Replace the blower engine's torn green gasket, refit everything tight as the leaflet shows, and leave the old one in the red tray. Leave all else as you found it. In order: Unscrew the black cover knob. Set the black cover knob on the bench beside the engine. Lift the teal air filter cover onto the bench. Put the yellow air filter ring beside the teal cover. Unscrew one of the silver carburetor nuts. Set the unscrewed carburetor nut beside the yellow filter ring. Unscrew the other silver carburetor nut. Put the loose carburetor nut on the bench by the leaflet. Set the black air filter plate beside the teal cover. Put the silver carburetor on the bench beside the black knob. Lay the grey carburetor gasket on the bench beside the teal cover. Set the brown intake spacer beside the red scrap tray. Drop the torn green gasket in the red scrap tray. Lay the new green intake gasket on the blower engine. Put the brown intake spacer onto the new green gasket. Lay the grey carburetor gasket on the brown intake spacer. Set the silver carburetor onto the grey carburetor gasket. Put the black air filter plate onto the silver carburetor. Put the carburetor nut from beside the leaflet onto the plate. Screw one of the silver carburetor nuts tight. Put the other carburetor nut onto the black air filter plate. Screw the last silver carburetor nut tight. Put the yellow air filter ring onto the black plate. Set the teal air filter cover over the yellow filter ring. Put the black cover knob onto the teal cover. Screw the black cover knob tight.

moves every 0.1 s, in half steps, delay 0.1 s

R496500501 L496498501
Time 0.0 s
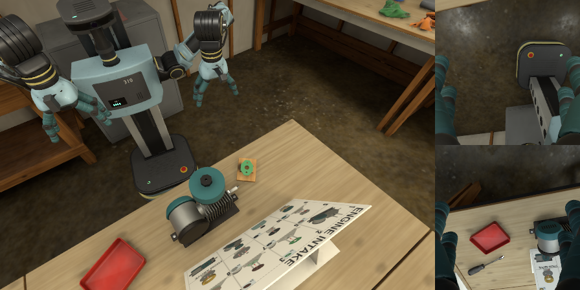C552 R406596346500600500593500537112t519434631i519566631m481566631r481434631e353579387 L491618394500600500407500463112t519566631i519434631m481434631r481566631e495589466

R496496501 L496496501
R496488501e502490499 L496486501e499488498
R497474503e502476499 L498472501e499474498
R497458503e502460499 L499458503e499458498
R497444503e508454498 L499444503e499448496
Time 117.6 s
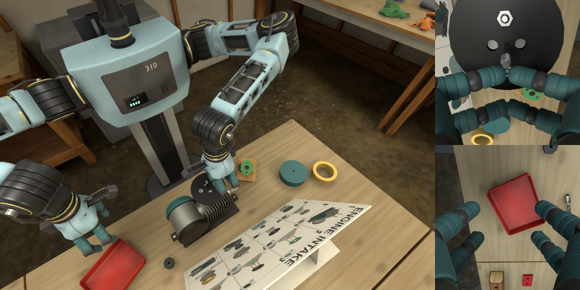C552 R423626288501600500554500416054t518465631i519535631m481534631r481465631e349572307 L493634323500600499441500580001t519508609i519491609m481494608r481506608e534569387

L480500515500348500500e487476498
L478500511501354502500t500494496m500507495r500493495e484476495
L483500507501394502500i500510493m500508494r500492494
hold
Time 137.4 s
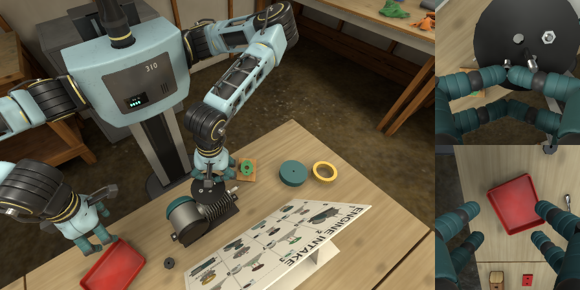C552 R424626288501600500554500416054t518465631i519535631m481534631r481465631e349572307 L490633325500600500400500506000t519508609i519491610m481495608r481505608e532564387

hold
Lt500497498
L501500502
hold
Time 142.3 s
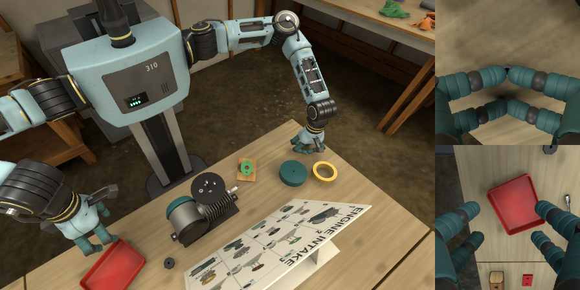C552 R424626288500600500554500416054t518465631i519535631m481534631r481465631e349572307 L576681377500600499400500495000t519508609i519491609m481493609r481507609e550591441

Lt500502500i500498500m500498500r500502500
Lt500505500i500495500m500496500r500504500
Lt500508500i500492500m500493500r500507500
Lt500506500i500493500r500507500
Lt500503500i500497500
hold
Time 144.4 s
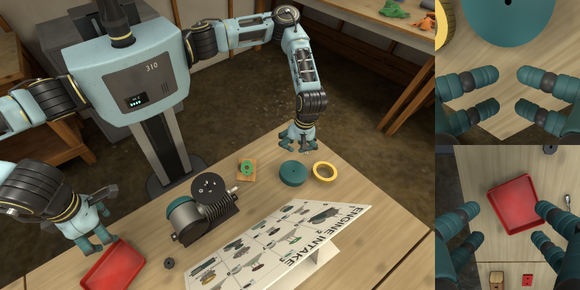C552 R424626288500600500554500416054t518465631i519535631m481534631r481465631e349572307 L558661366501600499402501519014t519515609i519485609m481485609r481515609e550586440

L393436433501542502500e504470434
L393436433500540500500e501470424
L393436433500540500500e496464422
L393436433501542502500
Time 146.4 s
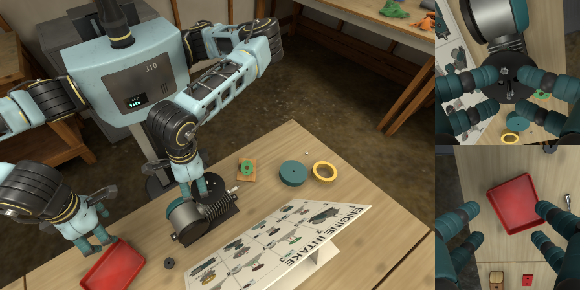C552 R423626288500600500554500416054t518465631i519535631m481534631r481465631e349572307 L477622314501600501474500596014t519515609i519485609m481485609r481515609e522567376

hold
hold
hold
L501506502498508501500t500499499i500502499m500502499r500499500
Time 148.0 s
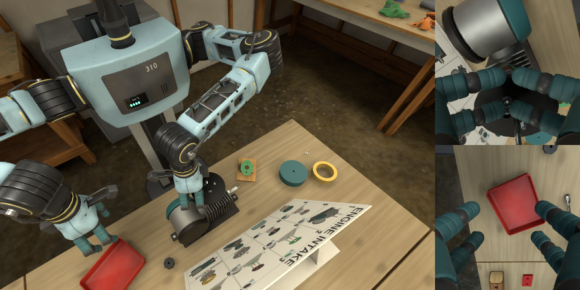C552 R424626288501600500554500416054t518465631i519535631m481534631r481465631e349572307 L476635314500600500491500600005t519512608i519490607m481490607r481510607e523573374

hold
Lt500495500i500504501m500504501r500496501
hold
L501498502501498502500t500495500
Lt500495500i500505500m500499500r500497500
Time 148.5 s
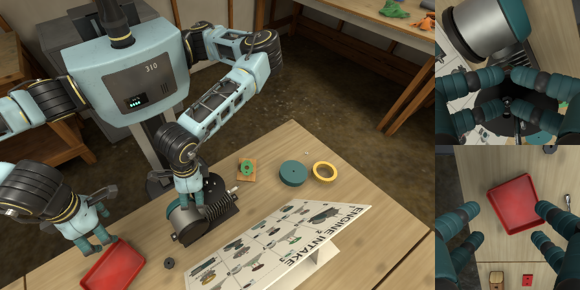C552 R424626288501600500554500416054t518465631i519535631m481534631r481465631e349572307 L476635314500600500491500600002t519509609i519491609m481491609r481510609e523573374

Lt500498499i500503498m500503498r500497498
L501500502500492500500t500498498i500505497m500506497r500495497
L503500495500456500500t500499498i500503498m500504498r500497498
L505500490500414500500i500502499
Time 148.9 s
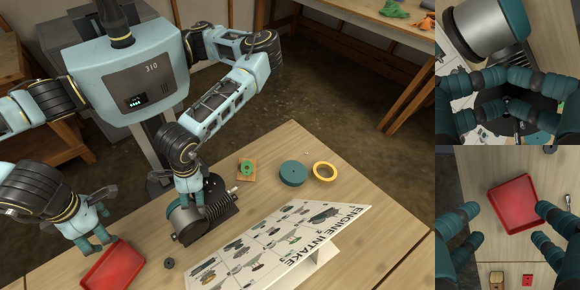C552 R424626288501600500554500416054t518465631i519535631m481534631r481465631e349572307 L476635314499600500490500599000t519506609i519493609m481491609r481508609e523573374

L508502487500382500500m500504498e487490494
L512502486500368500500e488486495
L515502489500366500500e491484499
L518502492500364500500e494486500
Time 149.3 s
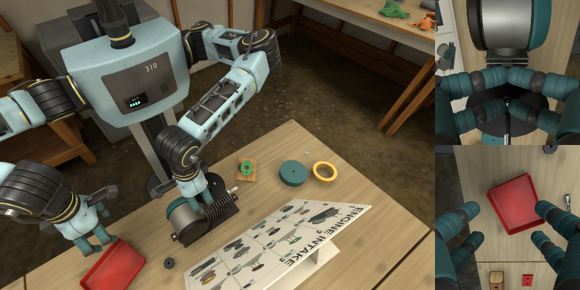C552 R423626288501600500554500416054t518465631i519535631m481534631r481465631e349572307 L477635311499600500439500579000t519506609i519494609m481492609r481508609e521571374

L520500496500364500500e496486501
L521500500500370500500e499488503
L515500501500406500500i500501499e499490503
L509502503499448498500
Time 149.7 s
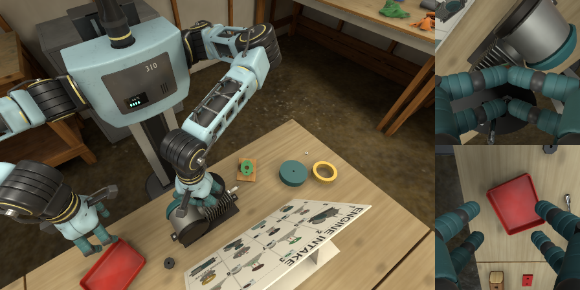C552 R424626288500600500554500416054t518465631i519535631m481534631r481465631e349572307 L480635309499600500401499515000t519506609i519494609m481492609r481508609e520569374

Lt500499499
hold
hold
hold
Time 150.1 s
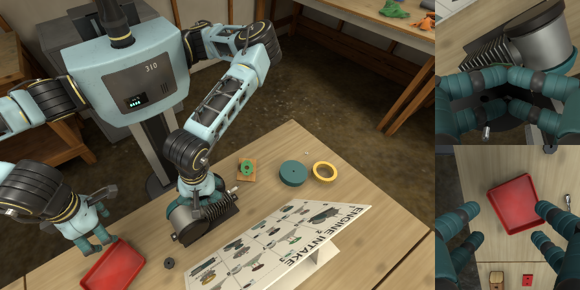C552 R423626288501600500554500416054t518465631i519535631m481534631r481465631e349572307 L481635309500600500400500492000t519506608i519493609m481492609r481508609e520568374

Lt500500499i500501499m500503499
L499502504500510500500t500502500i500498499m500501499r500499499
L491502505500550500500t500505501i500495501m500498500r500502500
L485500507498596501500t500505501i500495501m500497500r500503500
L480500509499632503500m500496501r500503501e503518495
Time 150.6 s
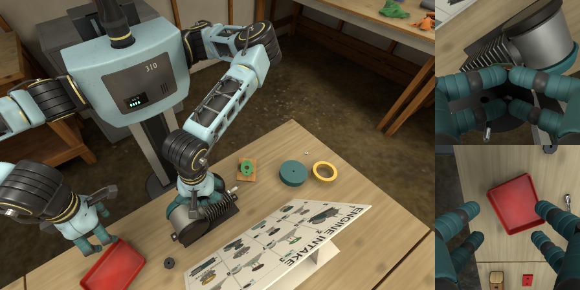C552 R423626288501600500554500416054t518465631i519535631m481534631r481465631e349572307 L480635310500600500400500505003t519510609i519491609m481491609r481509609e520568374

L479500513498648501500t500501500e503516497
L480500517500652500500r500501500e503516497
L486498521500652500500e509516501
L489498525501652502500m500501500e514516506
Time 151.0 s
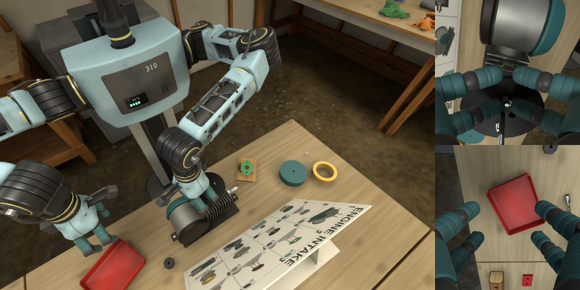C552 R424626288501600500554500416054t518465631i519535631m481534631r481465631e349572307 L477635311500600500435500576007t519512609i519488609m481488609r481511609e521571374

L495500525501652502500m500501500e514516506
L498500526500652500500e518516509
L503500524500644500500e518516509
L504498520500606500500e513512506
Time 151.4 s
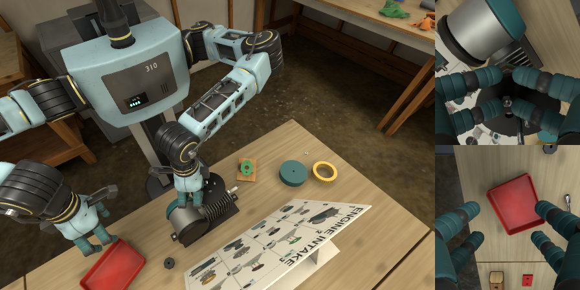C552 R424626288501600500554500416054t518465631i519535631m481534631r481465631e349572307 L476635315500600500516500599007t519512609i519488609m481489609r481511609e523573375

hold
L502498506500522500500
hold
hold
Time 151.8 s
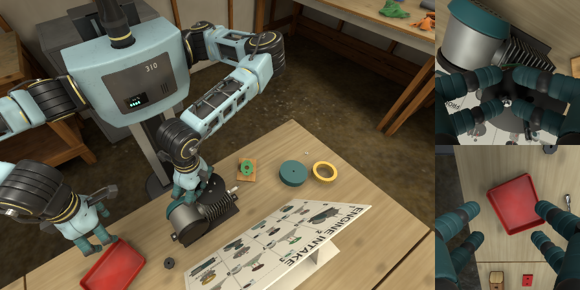C552 R424626288501600500554500416054t518465631i519535631m481534631r481465631e349572307 L477635317500600500549500587007t519512609i519488609m481489609r481511609e525574376

hold
Lt500495500i500505500m500505500r500495500
hold
L499500503500498500500t500495500i500505500m500505500r500495500
L501500502500490500500t500499499i500501499m500501499r500500499
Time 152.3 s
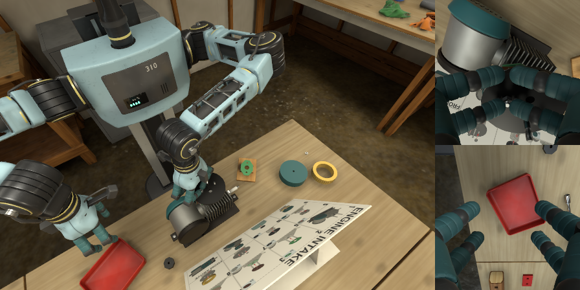C552 R424626288501600500554500416054t518465631i519535631m481534631r481465631e349572307 L476635316500600500549500587001t519508609i519491609m481491610r481509609e525574376

L499502496500450500500t500498497i500504496m500505496r500495496
L496502489500404500500i500504496
L498500482500370500500t500497498i500506496m500507496r500493496e482488489
L502500480500354500500t500499501i500501500m500504499r500497499e480484490
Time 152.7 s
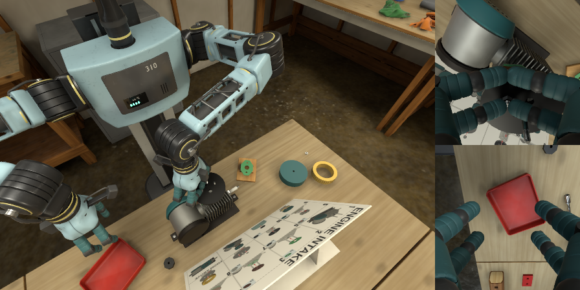C552 R423626288501600500554500416054t518465631i519535631m481534631r481465631e349572307 L476635316500600500529500596000t519506607i519494608m481492609r481508609e524574375

L507500481500350500500m500504498e483484493
L511500482500348500500e485488492
L516502484500348500500r500497498e491488497
L520502490498348501500t500499499e494484500
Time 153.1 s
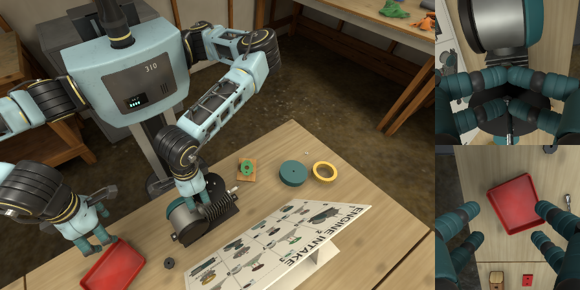C552 R423626288501600500554500416054t518465631i519535631m481534631r481465631e349572307 L476635312500600501449499586000t519506609i519493609m481492609r481508609e521571374

L521502493499348498500
L522500497499354498500
L517500501499394498500
Lm500504498
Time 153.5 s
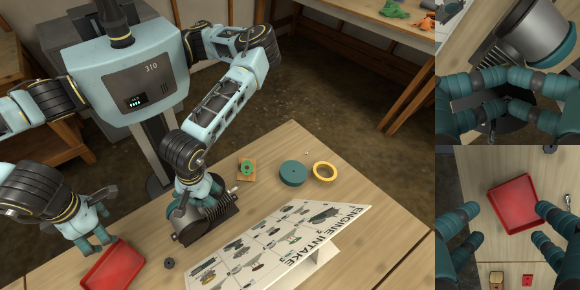C552 R424626288500600500554500416054t518465631i519535631m481534631r481465631e349572307 L480635309500600501402499518000t519506608i519493609m481492609r481508609e520569374

hold
hold
hold
L499500504498500501500
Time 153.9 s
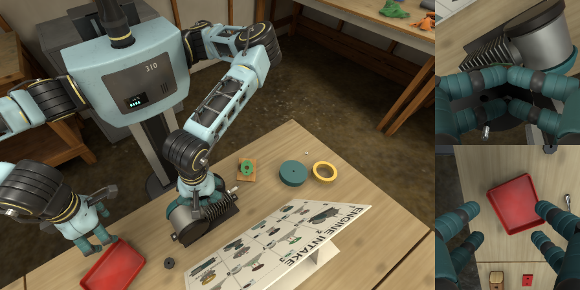C552 R424626288501600500554500416054t518465631i519535631m481534631r481465631e349572307 L481635309500600501400500492000t519506608i519493609m481492609r481508609e520568374

hold
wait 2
Lt500500499m500503498
L497502505500508500500t500502500i500499500m500501499r500500499
L491502505500548500500t500504501i500496501m500498500r500502500
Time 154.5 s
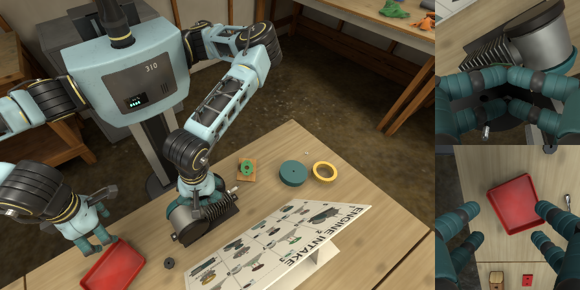C552 R424626288501600500554500416054t518465631i519535631m481534631r481465631e349572307 L481635309500600500400500492000t519506608i519493609m481492609r481508609e520568374

L485500507500596500500t500505501m500497500r500503500e498512494
L480500509498632501500i500496500m500497500e498514492
L479500513498648501500t500502500i500498500m500497500e501512496
L480500517499652503500m500499500
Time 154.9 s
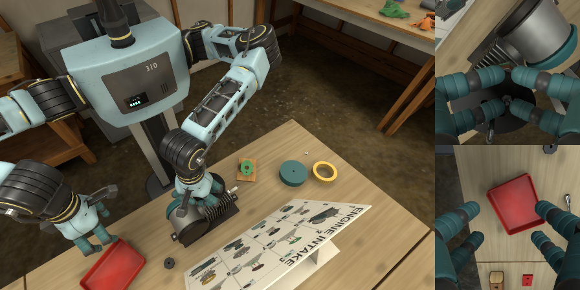C552 R424626288501600500554500416054t518465631i519535631m481534631r481465631e349572307 L479635310500600500405500533005t519511609i519490609m481489609r481511609e520570374

L486498521500652500500
L491498524500652500500e511518503
L495500525500652500500e515514508
L498500526501652502500e515514508
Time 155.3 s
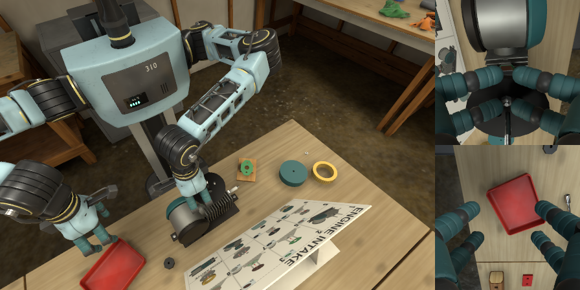C552 R424626288501600500554500416054t518465631i519535631m481534631r481465631e349572307 L476635313500600500463500593007t519512609i519489609m481488609r481511609e522572374

L502498525501644502500e518514509
L504498520500604500500
L504500511500558500500
hold
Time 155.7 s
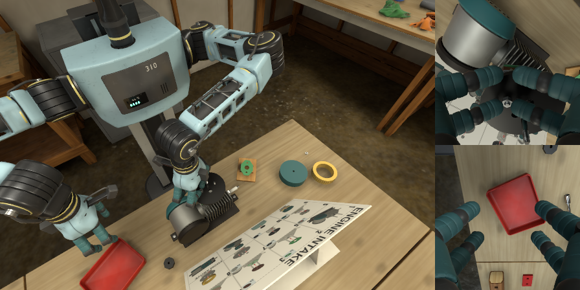C552 R424626288501600500554500416054t518465631i519535631m481534631r481465631e349572307 L476635316500600500541500591007t519512609i519489609m481488609r481511609e525574376

hold
hold
hold
L501498504t500495500i500505500m500505500r500495500
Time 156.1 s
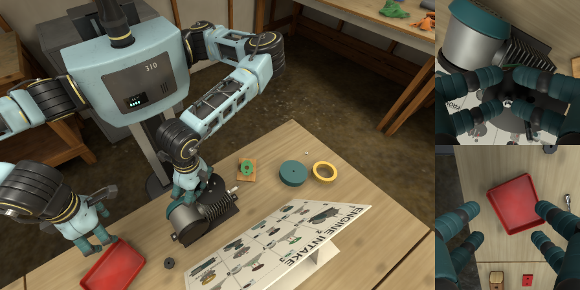C552 R423626288501600500554500416054t518465631i519535631m481534631r481465631e349572307 L476635316500600500549500587007t519512609i519489609m481488609r481511609e525574376

hold
L501498504500498500500t500495500i500505500m500505500r500495500
L499500503500490500500t500500499i500501500m500501500r500499500
L499502496500450500500t500498497i500504496m500505496r500495496
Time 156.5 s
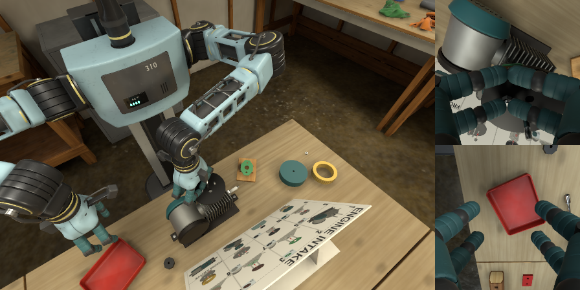C552 R424626288501600500554500416054t518465631i519535631m481534631r481465631e349571307 L476635317500600500549500587000t519507609i519493610m481491610r481508610e525574376

L496502489500406500500t500497498i500505496m500506496
L498500482500370500500t500496498i500506496m500507496r500493496e482490489
L502500480500354500500t500499500i500501499m500503498r500497498e480484490
L507500481500348500500e481480492
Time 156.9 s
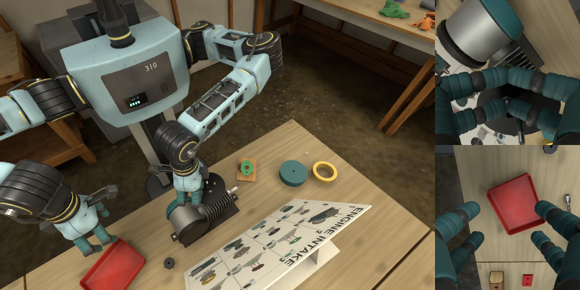C552 R423626288501600500554500416054t518465631i519535631m481534631r481465631e349572307 L476635314500600500500500600000t519506608i519494608m481491609r481508609e524574375

L511500482500348500500r500497498
L516500484499346498500i500501499
L519500488499346498500
L523500493499348498500e495482504
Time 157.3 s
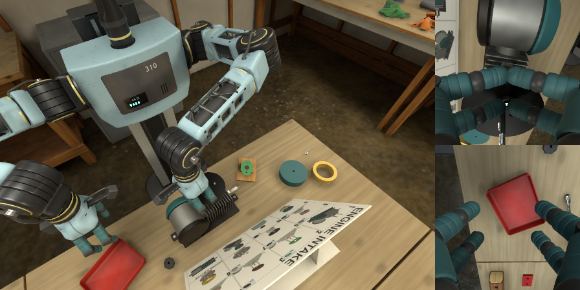C552 R424626288500600500554500416054t518465631i519535631m481534631r481465631e349572307 L477635311500600501424499565000t519507608i519493608m481491609r481508609e521571373

L524500497497356499500
L517500501497396499500
hold
L506500505500478500500
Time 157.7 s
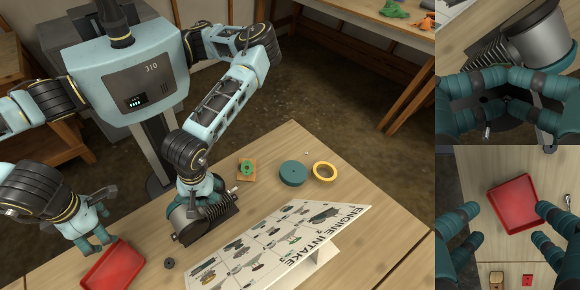C552 R424626288501600500554500416054t518465631i519535631m481534631r481465631e349572307 L481635309500600500400500497000t519507608i519493608m481491609r481508609e520568374

hold
Li500502499
hold
Lm500503499r500498499
Lt500502500i500499500m500501499r500500499
L495500506498528501500t500504501i500496501m500498500r500503500
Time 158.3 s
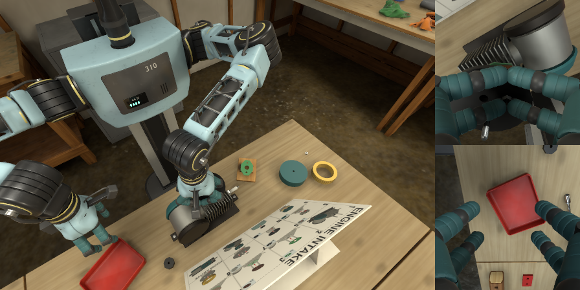C552 R423626288501600500554500416054t518465631i519535631m481534631r481465631e349572307 L481635309500600501400500492000t519507608i519493608m481491609r481508609e520568374

L489500506498574501500t500505501i500495501m500497500r500503500
L482500508498616501500r500504501e500516494
L480500509500640500500r500502500e498514494
L480500515500650500500e501514496
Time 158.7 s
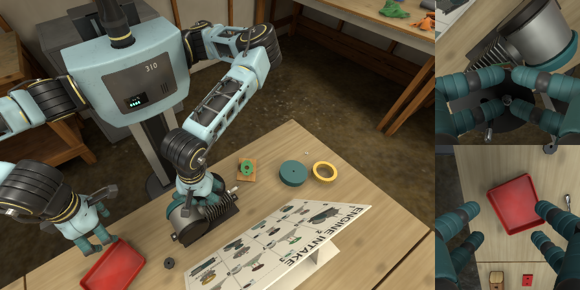C552 R424626288500600500554500416054t518465631i519535631m481534631r481465631e349572307 L480635310500600500403500523006t519511609i519489609m481489609r481511609e521570374

L483498518500652500500e506516498
L486498523501652502500e511516503
L491498526501652502500e514516506
L496500527501652502500e514516506
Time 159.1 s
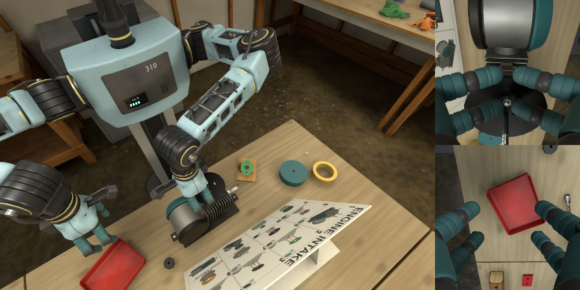C552 R423626288501600500554500416054t518465631i519535631m481534631r481465631e349572307 L476635312500600500453500588007t519512609i519488609m481488609r481512609e521572374

L502500525500652500500e518516509
L505500522500626500500e515514508
L503500516500582500500
hold
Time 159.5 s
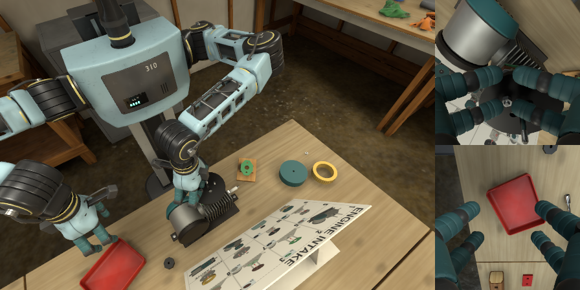C552 R424626288501600500554500416054t518465631i519535631m481534631r481465631e349572307 L476635316500600500534500594007t519512609i519488609m481488609r481512609e524574375

L501498504
hold
hold
Lt500495500i500505500m500505500r500495500
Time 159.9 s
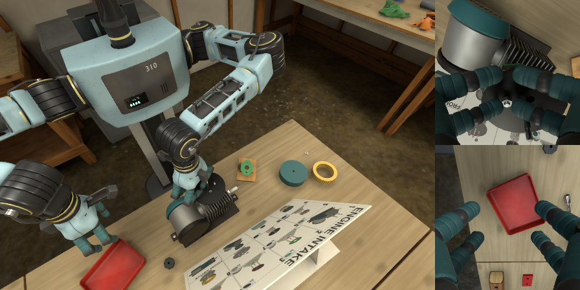C552 R423626288501600500554500416054t518465631i519535631m481534631r481465631e349572307 L476635317500600500550500587007t519512609i519488609m481488609r481512609e525574376

L501498502500492500500
L499498496500458500500t500495500i500505500m500505500r500495500
L497500490500420500500t500499500i500501500m500501500r500499500
L498500486500390500500t500497497i500504496m500505496r500496496e484492490
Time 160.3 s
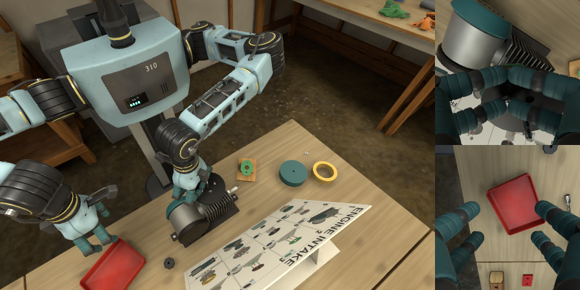C552 R423626288501600500554500416054t518465631i519535631m481534631r481465631e349572307 L476635316500600500539500592000t519507609i519493610m481492610r481508609e525574375

L499502484500378500500i500505496r500495496e482486491
L503500482500374500500t500496497i500506495m500507495r500493495
L507500483500372500500t500499500i500502499m500503498r500497498
L510500486498372501500
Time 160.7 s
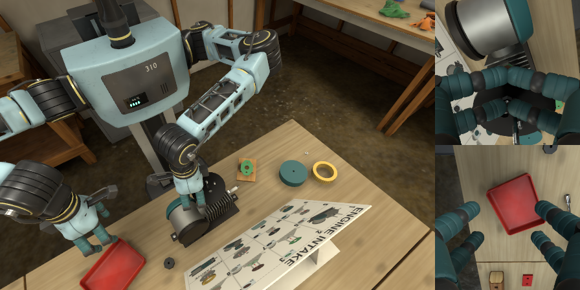C552 R423626288501600500554500416054t518465631i519535631m481534631r481465631e349572307 L476635313500600501473499596000t519506608i519494608m481492609r481508609e522572374

L513500488497372499500e491488497
L516500491499374498500e494486502
L519500494499374498500i500501499r500497499e494484502
L520500498500374500500m500504499e497486503
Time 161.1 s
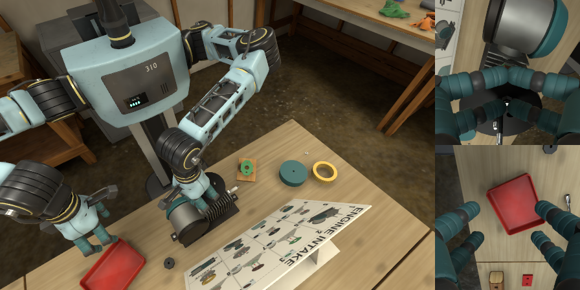C552 R424626288500600500554500416054t518465631i519535631m481534631r481465631e349572307 L478635310500600501416500555000t519506609i519494608m481491609r481508609e520571373

L521500500497380499500t500500499
L515500501500412500500
hold
L503500503500482500500t500499500
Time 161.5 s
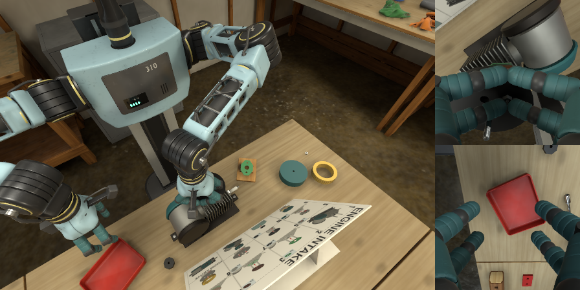C552 R424626288501600500554500416054t518465631i519535631m481534631r481465631e349572307 L481635309500600501400500496000t519507608i519493608m481492609r481508609e520568374

hold
Lt500498500i500502499
hold
Lt500499499m500503498r500497498
Lt500502500i500499500m500500499r500500499
L495500504498526501500t500504500i500496500m500498499r500502499
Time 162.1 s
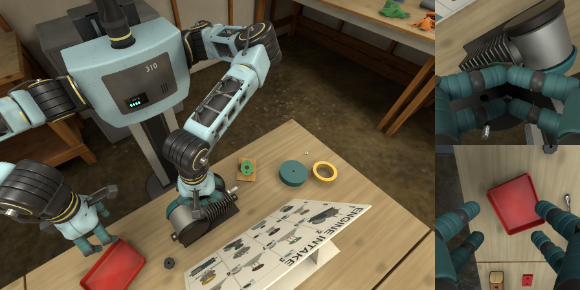C552 R424626288501600500554500416054t518465631i519535631m481534631r481465631e349572307 L481635309500600501400500492000t519506609i519493609m481492609r481508609e520568374

L489500506498572501500t500505501i500495501m500497500r500503500
L482500508498616501500i500496500m500497500r500503500e500514494
L480500510498640501500t500502500e500514494
L480500515500650500500e503514497
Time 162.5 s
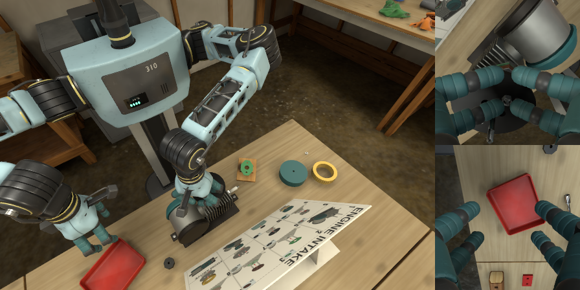C552 R424626288501600500554500416054t518465631i519535631m481534631r481465631e349572307 L479635310500600500405500533006t519511609i519489609m481489609r481511609e521570374

L483500518500652500500e506516500
L488498523500652500500e511518503
L493498525501652502500e514516506
L498498526501652502500e517518507
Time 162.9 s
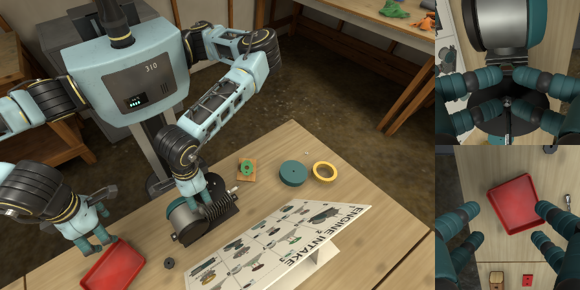C552 R423626288501600500554500416054t518465631i519535631m481534631r481465631e349572307 L476635313500600500463500593007t519512609i519488609m481488609r481511609e521572374

L500498527501652502500e518514509
L503500522500626500500
L503500516500582500500
hold
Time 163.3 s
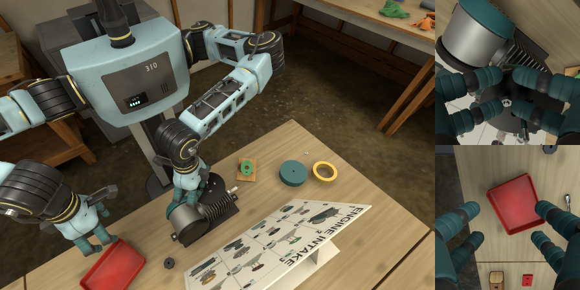C552 R424626288501600500554500416054t518465631i519535631m481534631r481465631e349572307 L476635316500600500540500592007t519512609i519488609m481488609r481511609e524574375

hold
hold
hold
Lt500495500i500505500m500505500r500495500
L501498502500492500500
